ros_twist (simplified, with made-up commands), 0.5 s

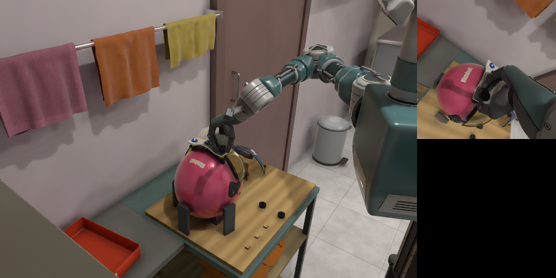R 442 -267 1087, 0 1 -100, 87 -49 0, 32, tips 15 23 124, 24 70 125, 6 70 126, -10 40 66, -21 39 59. Base. Camera 308 642 1639, 17 -85 -50, -98 -19 0

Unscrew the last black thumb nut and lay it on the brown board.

twist: {linear: {x: 0.002, y: 0.002, z: 0.000}, angular: {x: -0.01, y: 0.00, z: -1.02}}
gripper: {position: 0.032}
thumb: {thumb_x: 0.000, thumb_y: 0.000, thumb_z: 0.000}
index: {index_x: 0.000, index_y: 0.000, index_z: 0.000}
middle: {middle_x: 0.000, middle_y: 0.000, middle_z: 0.000}
ring: {ring_x: 0.000, ring_y: 0.000, ring_z: 0.000}
little: {little_x: 0.000, little_y: 0.000, little_z: 0.000}
cmd_vel: {linear: {x: 0.000, y: 0.000}, angular: {z: 0.000}}
